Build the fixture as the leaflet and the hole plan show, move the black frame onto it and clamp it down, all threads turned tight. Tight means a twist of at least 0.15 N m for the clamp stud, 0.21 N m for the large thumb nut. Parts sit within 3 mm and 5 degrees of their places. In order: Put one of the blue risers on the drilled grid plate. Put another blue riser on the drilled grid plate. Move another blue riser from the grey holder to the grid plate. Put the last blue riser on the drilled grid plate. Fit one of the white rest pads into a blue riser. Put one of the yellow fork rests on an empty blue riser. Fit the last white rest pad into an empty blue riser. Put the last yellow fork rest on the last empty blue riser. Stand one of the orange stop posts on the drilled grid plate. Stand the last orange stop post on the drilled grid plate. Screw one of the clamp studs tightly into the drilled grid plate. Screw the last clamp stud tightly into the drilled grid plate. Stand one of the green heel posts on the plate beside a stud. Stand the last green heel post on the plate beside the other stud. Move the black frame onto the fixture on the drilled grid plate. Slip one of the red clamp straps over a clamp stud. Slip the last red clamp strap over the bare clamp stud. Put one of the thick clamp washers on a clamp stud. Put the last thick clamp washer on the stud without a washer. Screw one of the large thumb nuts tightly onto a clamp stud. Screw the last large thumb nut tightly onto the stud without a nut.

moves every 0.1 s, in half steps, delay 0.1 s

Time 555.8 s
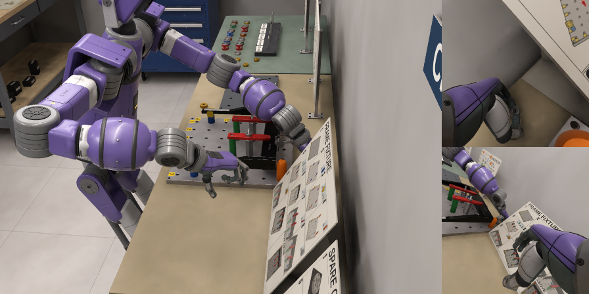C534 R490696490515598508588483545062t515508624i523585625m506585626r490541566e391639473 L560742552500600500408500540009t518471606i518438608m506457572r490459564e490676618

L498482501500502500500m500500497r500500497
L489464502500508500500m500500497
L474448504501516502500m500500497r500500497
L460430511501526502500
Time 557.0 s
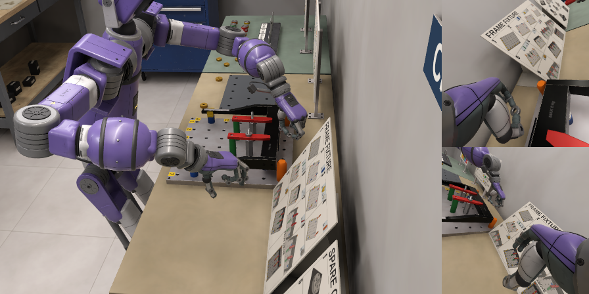C534 R491696490515598508588483545062t515508624i523585625m506585626r490541566e391639473 L540713573501600500439501579008t518470607i518438608m506456563r490458556e496666662

L439480580501536502500
L434480580502536503500
L434480580499536503500
L433480578499534503500
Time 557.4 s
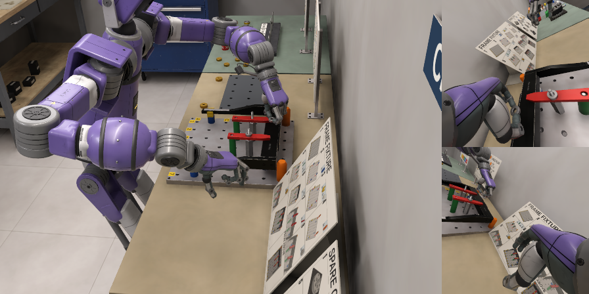C534 R490696490515598508588483545062t515508624i523585625m506585626r490541566e391639473 L527708590501600500462500592008t518470607i518438608m506455563r490457556e490664681

L437486574501532502500
L457502552501528502500
L477520528501520502500
L493518511501510502500e495498508
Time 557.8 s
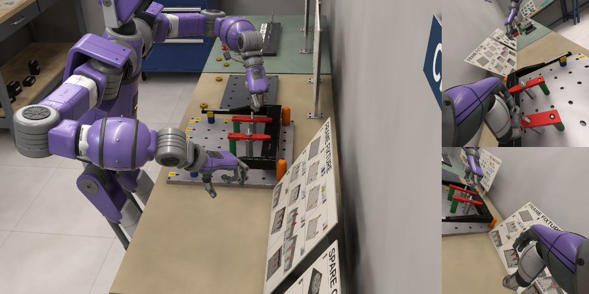C534 R490696490516598508588483545062t515508624i523585625m506585626r490541566e391639473 L514706605501600500484500599008t518470607i518438608m506455563r490457556e480662695

hold
hold
L500500500
L500502500
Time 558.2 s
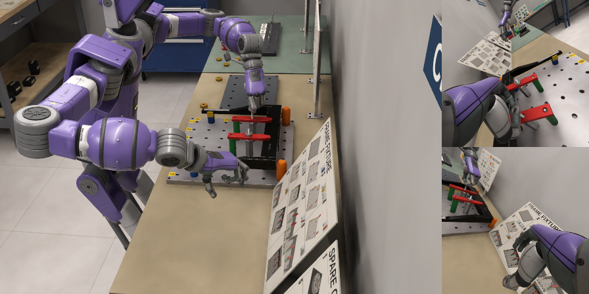C534 R490696490515598508588483545062t515508624i523585625m506585626r490541566e391639473 L513708606500600500489500599008t518470607i518438608m506455563r490457556e480661696

L502510499
L502518499
L500524500
L500526500
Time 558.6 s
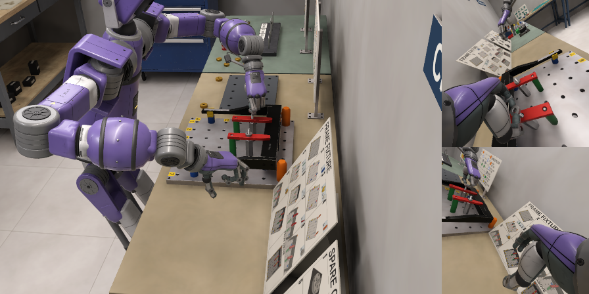C534 R490696490515598508588483545062t515508624i523585625m506585626r490541566e391639473 L513710606500600500488500599008t518470607i518438608m506455563r490457556e480662696

L500526500
L500524500
L500514500
hold
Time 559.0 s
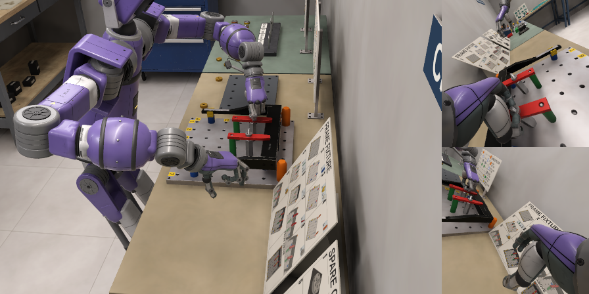C534 R490696490515598508588483545062t515508624i523585625m506585626r490541566e391639473 L513716606500600500488500599008t518470606i518438608m506455563r490457556e479665696

hold
Lt500498500i500504500r500499499
Lt501503507i499495510m500503510r500499500
Lt499518517i498478518m498493540r500501503
Lt494534516i504461516m499460559r500503506
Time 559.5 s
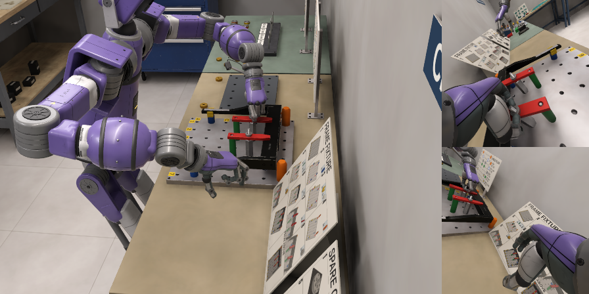C534 R490696490515598508588483545062t515508624i523585625m506585626r490541566e391639473 L513716606500600500488500599009t518471608i518438609m506456564r490457556e479665696

Lt497535509i504459512m499444551r500501507
Lt500525501i505475500m500450525r500501506
Lt501512499i504492499m501460511r500501505
Li502496499m502460507r500501503
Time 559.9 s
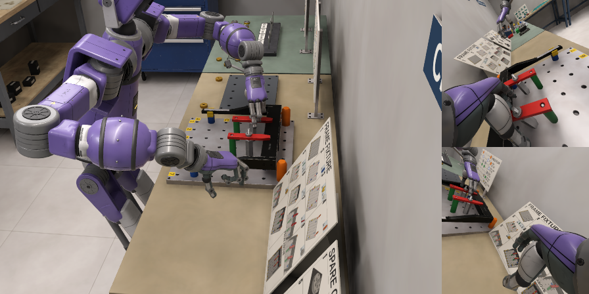C534 R490696490515598508588483545062t515508624i523585625m506585626r490541566e391639473 L514714606502600499488501599078t515507624i522398625m505431618r490459563e479664696

Lm502478499
Lm501494499
Lt500494501i500507501m500509500
Lt500488501i500512501m500515500
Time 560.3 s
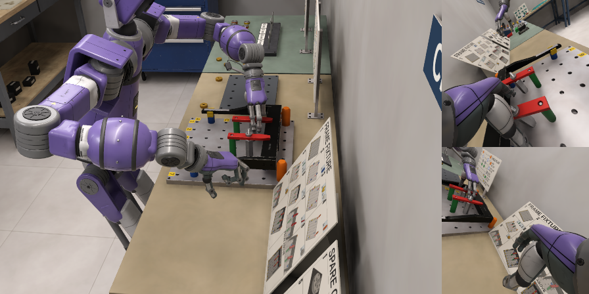C534 R491696490515598508588483545062t515508624i523585625m506585626r490541566e391639473 L513716606500600500488500599096t515512623i523395625m507391625r490460566e479665696

Lt500485501i500511500
Lt500487500m500512500
Lt500488500i500506499m500512500
Lt500487500i500511500m500512500
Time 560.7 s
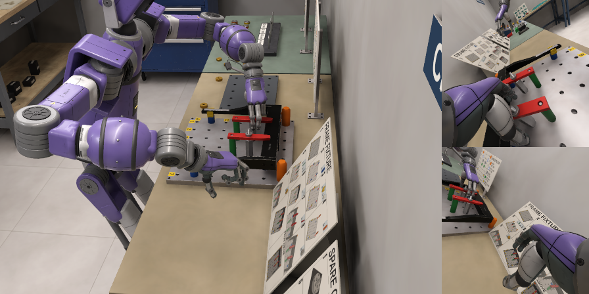C534 R491696490515598508588483545062t515508624i523585625m506585626r490541566e391639473 L513716606500600500488500599075t515497624i523408625m507406625r490460566e479665696

Lt500488500i500513500m500512500
Lt500496500i500512500m500505500
Lt500498500i500505500m500505500
Lt500502500i501500500m500501500
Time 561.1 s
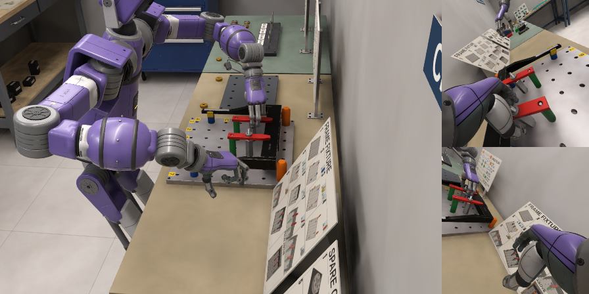C534 R490696490515598508588483545062t515508624i523585625m506585626r490541566e391639473 L513716606500600500488500599048t515484624i523421625m507421625r490460566e479665696

Lt500496500i500501500m500503500r500500499
Lt500499500i500502500r499500500
Lt500498500i500502500r499500500
Lt500494499i500504499m500504499r500500499
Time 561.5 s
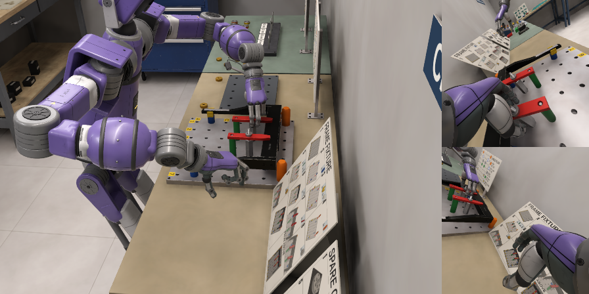C534 R490696490515598508588483545062t515508624i523585625m506585626r490541566e391639473 L513716606500600500488500599044t515483624i523424625m507424625r490460566e479665696

Lt500498500i500501500m500501500r501500500
Lt499500500
L500488500500502500500r500500501
L500466500t500502500i500499500
